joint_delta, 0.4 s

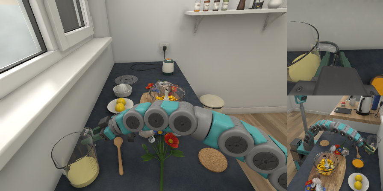R joints 7 12 9 10 2 14 -19, 841 -251 837, 86 -12 -50, -14 -99 0, 30. Torso joints 178. Camera 616 138 1258, 1 -85 -53, -100 1 -3

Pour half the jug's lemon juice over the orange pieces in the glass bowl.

R500500500499500501501470
